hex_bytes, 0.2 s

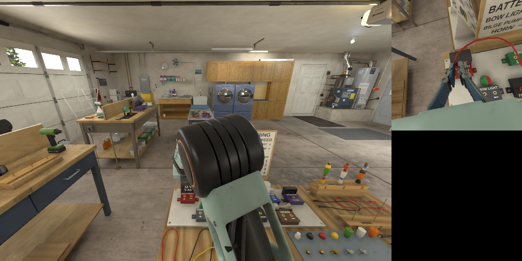R -58 505 626, -4 79 61, 100 0 6, 10. Base. Camera 684, 0 34 94, 100 0 0

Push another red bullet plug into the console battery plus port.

7127BB98479592286BFFF800800800
